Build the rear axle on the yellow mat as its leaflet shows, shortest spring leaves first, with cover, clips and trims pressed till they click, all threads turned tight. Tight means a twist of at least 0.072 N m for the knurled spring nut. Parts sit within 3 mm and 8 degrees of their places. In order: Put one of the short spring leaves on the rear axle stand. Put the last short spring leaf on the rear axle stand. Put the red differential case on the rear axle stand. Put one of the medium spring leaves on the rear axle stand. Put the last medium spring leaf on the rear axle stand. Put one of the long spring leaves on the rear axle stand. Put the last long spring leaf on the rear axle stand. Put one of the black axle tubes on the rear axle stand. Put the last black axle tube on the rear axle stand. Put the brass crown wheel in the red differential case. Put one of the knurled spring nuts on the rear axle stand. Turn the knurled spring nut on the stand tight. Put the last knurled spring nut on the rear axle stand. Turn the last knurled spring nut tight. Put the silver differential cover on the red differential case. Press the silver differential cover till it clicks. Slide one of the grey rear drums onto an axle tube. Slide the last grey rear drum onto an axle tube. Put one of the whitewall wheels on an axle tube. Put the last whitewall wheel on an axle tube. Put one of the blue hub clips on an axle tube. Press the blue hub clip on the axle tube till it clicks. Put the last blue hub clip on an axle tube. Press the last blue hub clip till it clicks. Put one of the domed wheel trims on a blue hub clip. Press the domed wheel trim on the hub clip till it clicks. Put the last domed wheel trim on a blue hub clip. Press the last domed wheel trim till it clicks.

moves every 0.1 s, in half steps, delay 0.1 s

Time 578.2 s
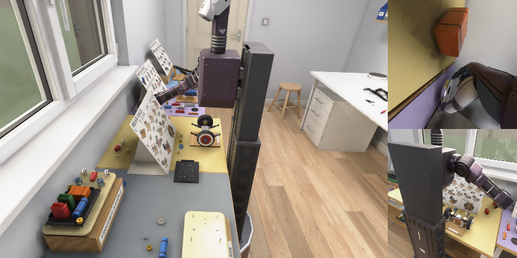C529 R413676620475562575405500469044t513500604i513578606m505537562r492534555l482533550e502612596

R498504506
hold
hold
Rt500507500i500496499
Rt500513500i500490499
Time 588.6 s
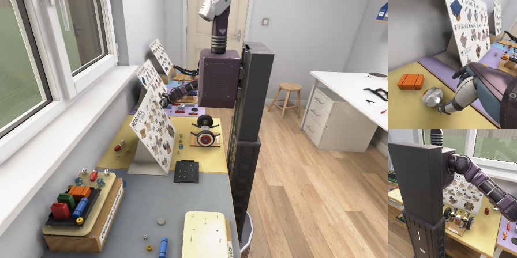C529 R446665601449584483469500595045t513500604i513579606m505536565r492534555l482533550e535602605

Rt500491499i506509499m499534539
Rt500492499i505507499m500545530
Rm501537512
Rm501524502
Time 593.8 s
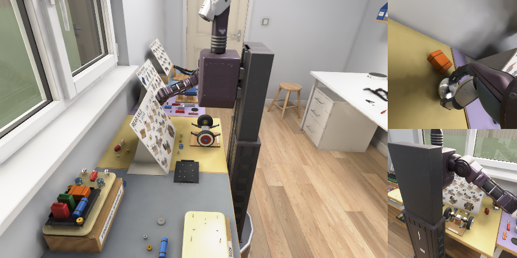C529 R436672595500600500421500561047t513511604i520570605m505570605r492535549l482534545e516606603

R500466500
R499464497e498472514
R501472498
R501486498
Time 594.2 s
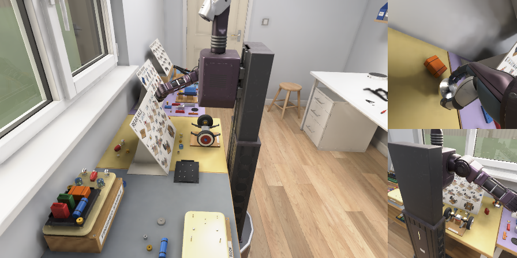C529 R436666595500600500421500561047t513511604i520570605m505570605r492535549l482534545e515601606

hold
hold
R501498498500496500500
R503492503504488500500
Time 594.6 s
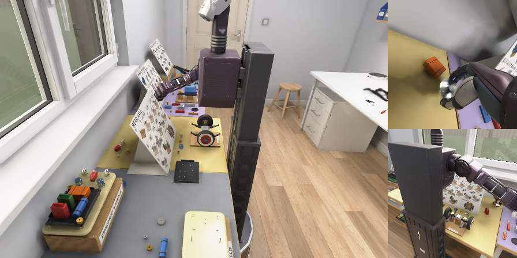C529 R436665595500600500420500560047t513511604i520570605m505570605r492535549l482534545e516601606

R506482511512476498500
R511474520518462499500
R517470528523452496500
R522468537530446495500
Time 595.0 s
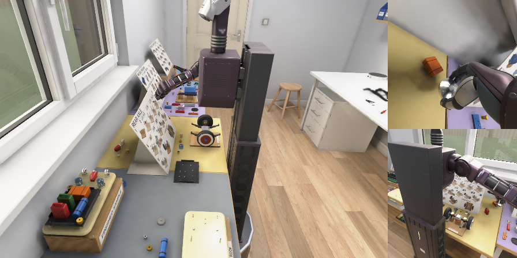C529 R438660600500599512407495538047t513511604i520570605m505570605r492535549l482534545e518591610

R525470545535446495500
R530476549538446492500
R532480554539450490500
R532484559542452487500
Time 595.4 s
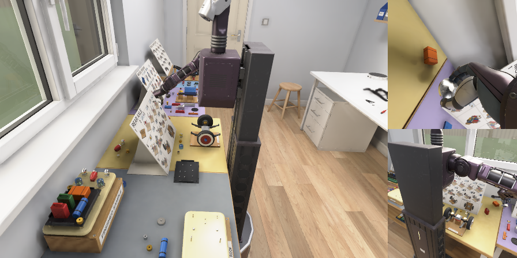C529 R444655611496593538400496498047t513511604i520570605m505570605r492535549l482534545e521576614

R532486560545456486500
R533488563546458482500
R529490561547460480500
R525492556543466479500
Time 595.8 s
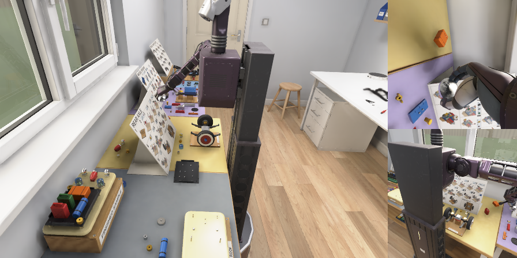C529 R451652626490576564406514468047t513511604i520570605m505570605r492535549l482534545e522566615

R521492550541472478500
R515494538534480481500
R509496525523486486500
R504498510511494494500
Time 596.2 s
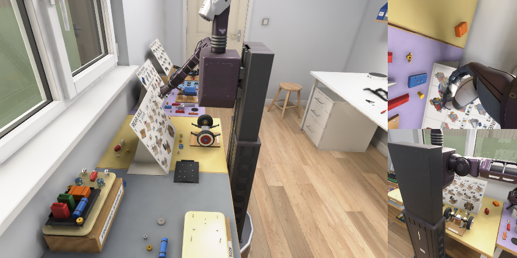C529 R454651635487561579416536459047t513511604i520570605m505570605r492535549l482534545e521563615

hold
hold
R499500497500500500500
hold
hold
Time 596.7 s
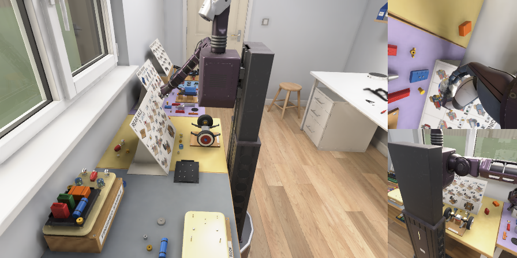C529 R454651635487559579416537459047t513511604i520570605m505570605r492535549l482534545e521564615

hold
B499503500
B496509500
B493516500
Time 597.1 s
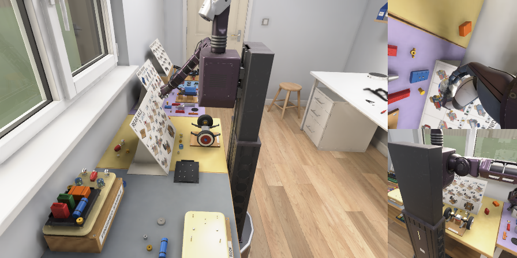C529 R455651634487560579416537459047t513511604i520570605m505570605r492535549l482534545e522564613

R502494494 B490523500
B488529500
Rt500507500i499496500m501497500r499501500l500501499 B486534500
B483540500
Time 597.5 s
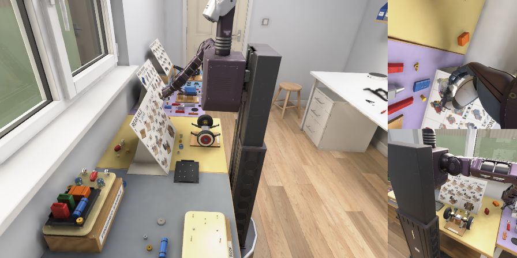C529 R459651622487559579416537459047t513511604i520570605m505570605r492535549l482534545e526563601

B481545500
B479549501
B477554501
B475558500
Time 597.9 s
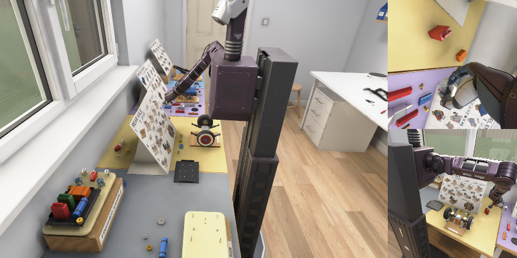C529 R467651600487560579417537459047t513511605i520570605m506571605r491535549l482535544e534563579

B475560500
B474563500
B473565500
B472566500
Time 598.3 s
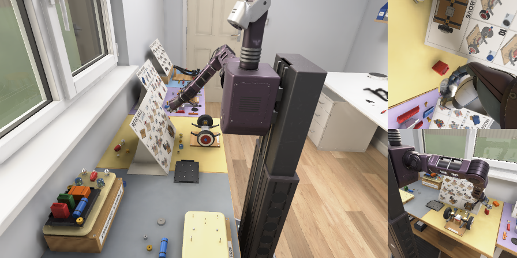C529 R477651572487559579416537459047t513511605i520570605m506571605r491535549l482535544e544563552

B471566500
B471567500
B472566501
B473564501
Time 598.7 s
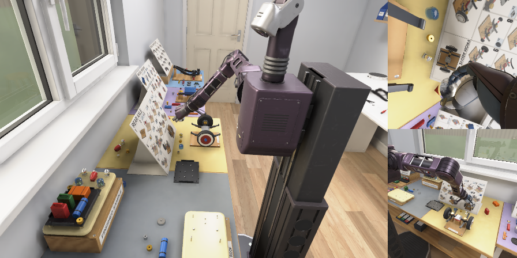C529 R488651542487559579416537459047t513511605i520570605m506571605r491535549l482535544e555564522

B474562500
B475560500
B476557500
B478552500
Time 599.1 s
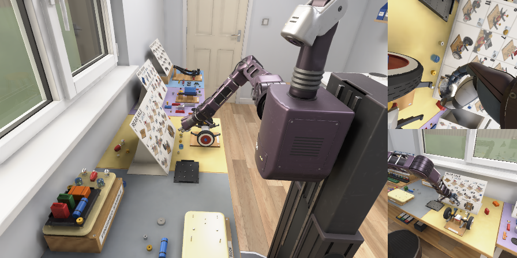C529 R498651515487559579417537459047t513511605i520570605m506571605r491535549l482535544e565564495

B480547500
B482543500
B484538500
B486532501
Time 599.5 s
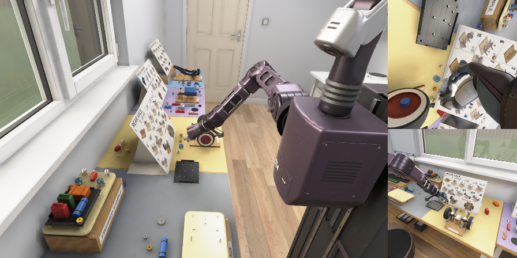C529 R505650496487559579416537459047t513511605i520570605m506571605r491535549l482535544e572564476

B489526501
B492520500
B494514500
hold
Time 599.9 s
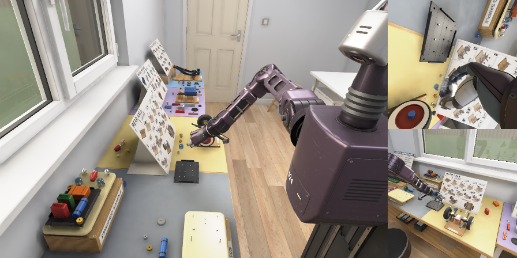C529 R508650487487559579417537459047t513511605i520570605m506571605r491535549l482535544e575564467

hold
hold
hold
hold
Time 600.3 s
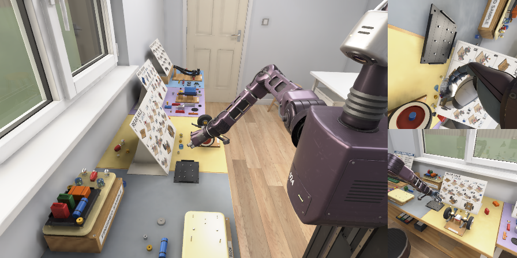C529 R508651487487560579417537459047t513511605i520570605m506571605r491535549l482535544e575564467

hold
hold
hold
R514512508513502499500
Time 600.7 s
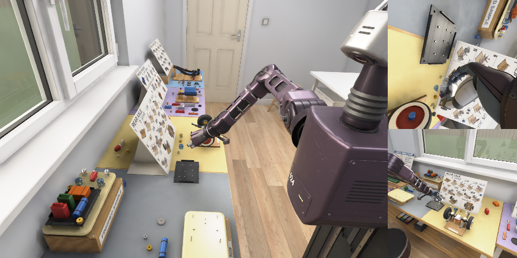C529 R508651487487559579417537459047t513511605i520570605m506571605r491535549l482535544e575564467

R530524517529504499500
R539536527545508497500
R539544536554512496500
R536548543557516498500
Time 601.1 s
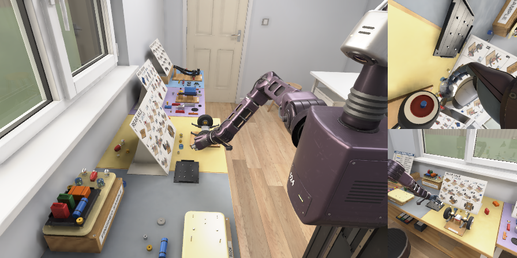C529 R515657493493535593416548476047t513511605i520570605m506571605r491535549l482535544e577576466

R530544543556516501500
R520528534544512503500
R514512523531508504500
R508502512518504503500
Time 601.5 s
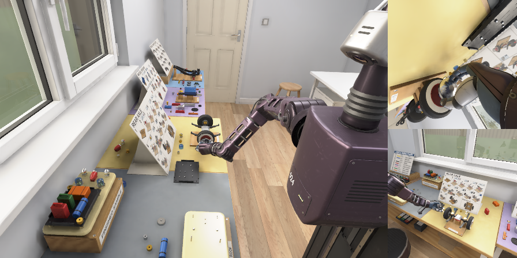C529 R520662501501504600414550499047t513511605i520570605m506571605r491535549l482535544e579593461

hold
R500498500
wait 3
R500500500
R499500502501496498500
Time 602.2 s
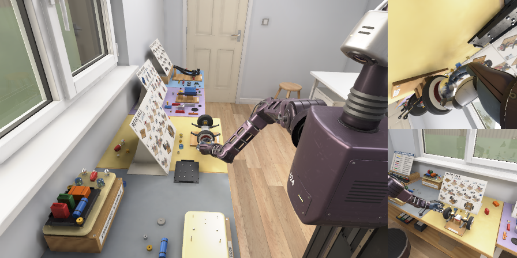C529 R521662502502501600413550501047t513511605i520570605m506571605r491535549l482535544e579594461

R500502506
R501500509
R501498509500498500500
R500498511
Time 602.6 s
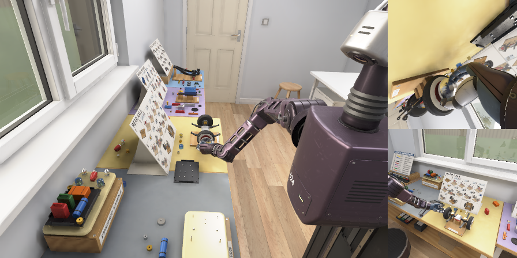C529 R521663504500500600414551500047t513511605i520570605m506571605r491535549l482535544e579594461

R500500511
R500498511
R499498508t501507499i500496500m499497500
R500498511
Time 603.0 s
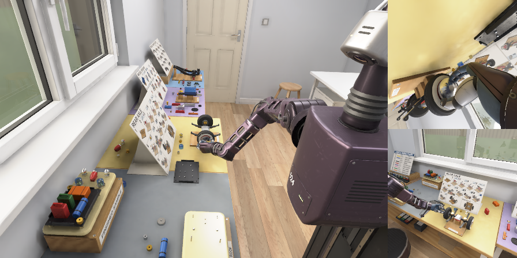C529 R521663506499501600414551499047t513511605i520570605m506571605r491535549l482535544e579594461

R501498498
R499498497
hold
hold
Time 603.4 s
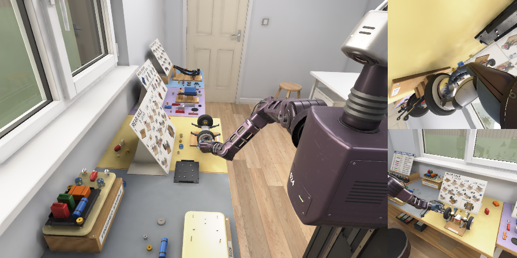C529 R521663506499501600414551499047t513511604i520570605m505571605r491535549l482535544e579594461

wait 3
Rt500503500i500498500m500499500
Rt500499500i500501500m500501500
Rt500497500i500503500m500503500
Rt500495500i500505500m500505500
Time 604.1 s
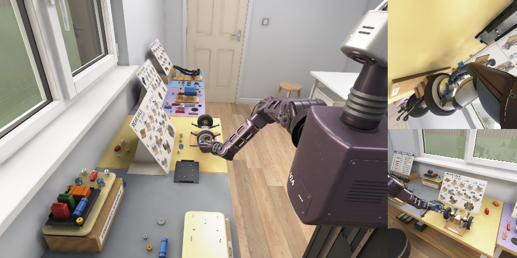C529 R521663506499500600414551499050t513509604i520571605m505572606r491535549l482535544e579594461

Rt500492500i500506500m500506500r500500502l500500501
Rt500494500i500504500m500503500r500498503
Ri500501500r500499502l501498503
Rr500500502l500499503
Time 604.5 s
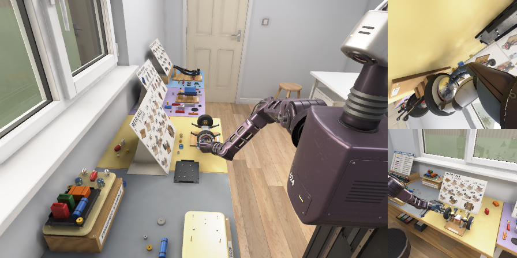C529 R521663506499500600414551499062t513502604i520576606m505577606r491534551l482534545e579594461

R501498492r500500502
R500498485l500500501
R499500480r500500502l500500501
R498500478t499503500i500498500m500498500r500500502l501499502
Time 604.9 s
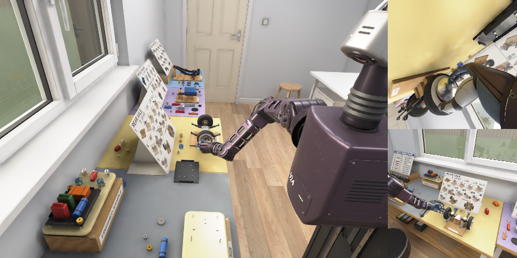C529 R521663504499501600414551499062t513502604i520576606m505577606r491534554l482533548e579594461

R498498484t499513500i500489500m500488500
Ri500489500
R498498499t500512500i500489500m500488500l500500501
Rt500510500i500488500m500487500
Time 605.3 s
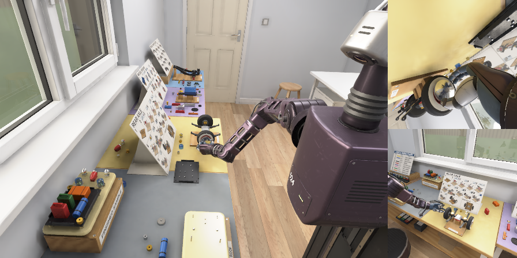C529 R521662502499501600414551499038t512514604i520565606m505565606r491534555l482533550e579594461

Rt500510500i500488500m500488500
Rt500509500i500494500m500494500
Rt500503500i500495500m500496500
Rt500501500i500498500m500499500
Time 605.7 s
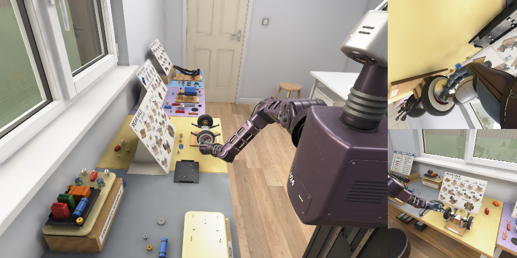C529 R520662502499500600414551499017t512524605i520554606m505554606r491534555l482533550e579594461

Rm500498500
R499498502t500502500
R499498508
R499498513
R500500511
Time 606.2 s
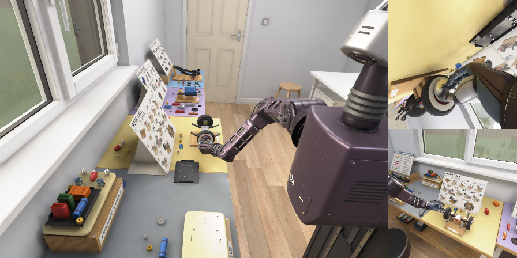C529 R520662503499501600414551499015t512525605i520553606m505552606r491534555l482533550e579594461

R501498513m501501500
Rt500501500
R500498515502502501500i499501500
Rm500501500
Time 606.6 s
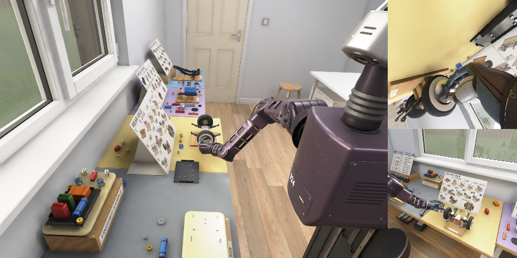C529 R520663504499501600414551498015t512525605i520552605m506552605r491534555l482533550e579594461

R500498515
Rt501502500m500501500
R501496518
Rt502503499
Ri501502501
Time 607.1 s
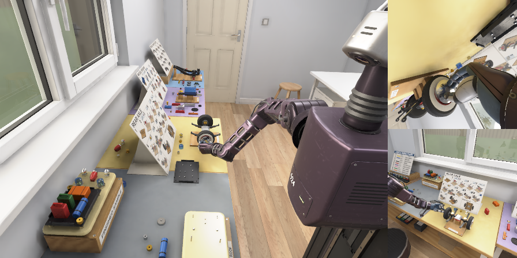C529 R520663504499501600414550499015t512525605i519552605m505553605r491534555l482533550e579594461

hold
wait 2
R501498520t502503500
R500498522
R502498522t502504500
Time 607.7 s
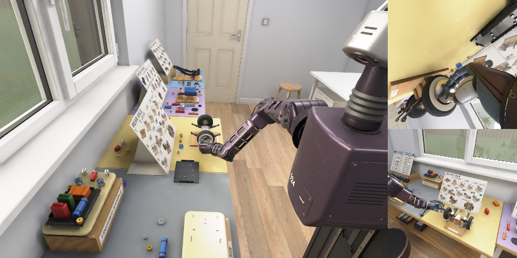C529 R520663504499501600414550499015t512525604i520552605m506553605r491534555l482533550e579594461

hold
R501498524t503504499
Rm500499500
Rt503504499
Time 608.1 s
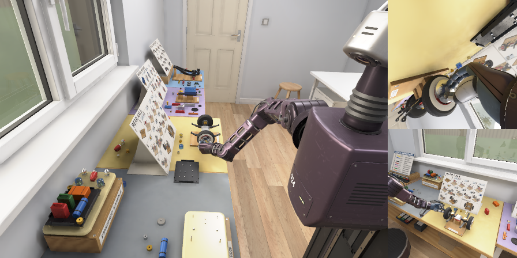C529 R520663504499501600414550499015t512525605i520552605m506553605r491534555l482533550e579594461

hold
Rt503505499
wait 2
R500498526t503506499
Ri501503501
Rm499499500
Ri500502501
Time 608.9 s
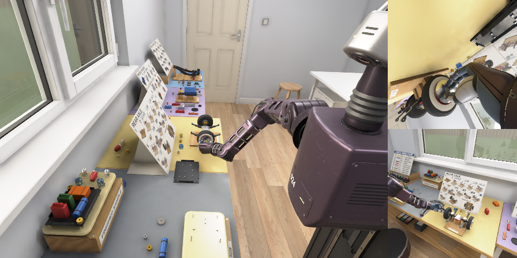C529 R520662504499501600414550499015t513526604i520553606m506553605r491534555l482533550e579594461

R500500522
R499498517t503496500i500509500m500509500
R498494504t503481500i501524499m500523500
R493490491t503473500i501530498m500528499
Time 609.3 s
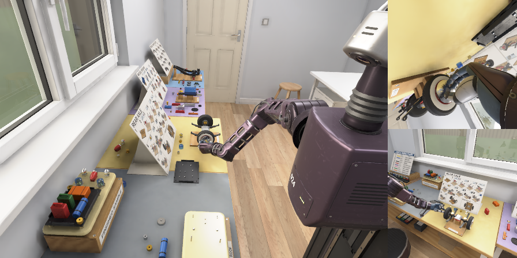C529 R521662504500500600414550500019t513526604i520558606m505557605r491534555l482533550e579594461

R490484483t501472499i499518498m500522499
R489480480t498488499i499503499m500506499
R493486486t497499500i499495501m500497501
hold
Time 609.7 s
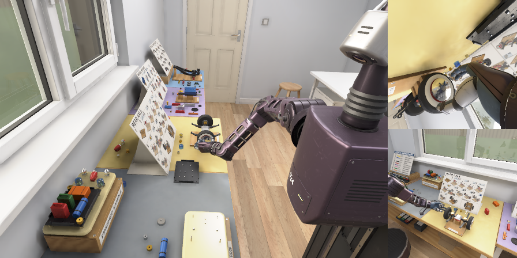C529 R519659502500500600414550500069t514499604i520580605m505580604r491534555l482533550e579592462

Rt499503501
Rt500502500i500499500
R500494494t500497500i500504500m501504500
R501480483t500496500
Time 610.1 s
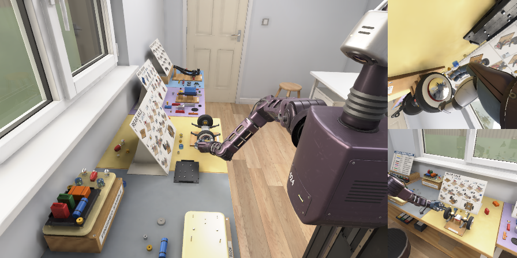C529 R518659502500500600414550500061t513502605i520576606m505576605r491534555l482533550e578592462

R501466472
R500454463
R499452461
R499458465
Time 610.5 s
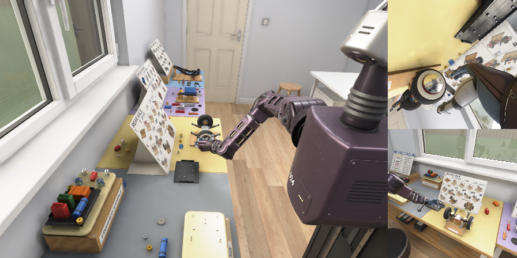C529 R519652496499501600414550499070t512498605i520580606m506580605r491534555l482533550e578585464

R501472477
R500486489
hold
R499498497
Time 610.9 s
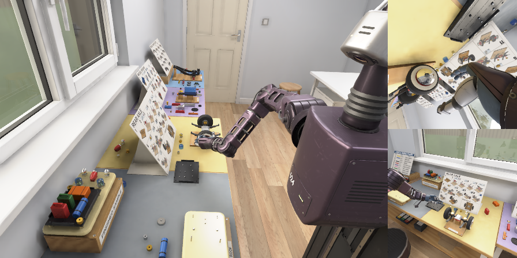C529 R519647492500500600414550499070t512498605i520580606m506580605r491534555l482533550e578582465

hold
hold
hold
hold
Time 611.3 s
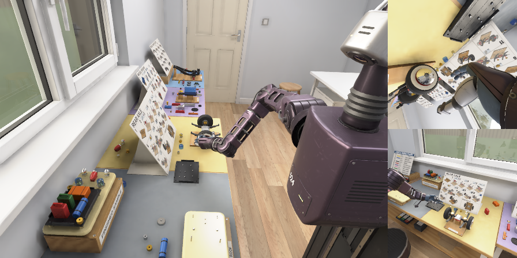C529 R519647492500500600414550500070t512498605i520580606m506580605r491534555l482533550e578582465

hold
hold
hold
hold
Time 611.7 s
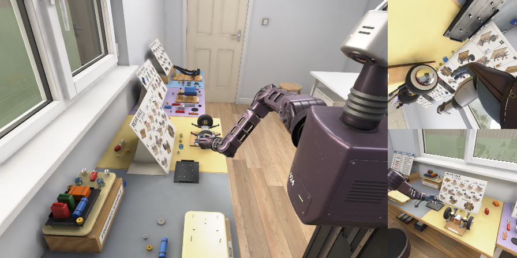C529 R519647492500500600414550500070t512498605i520580606m506580605r491534555l482533550e578582465

done
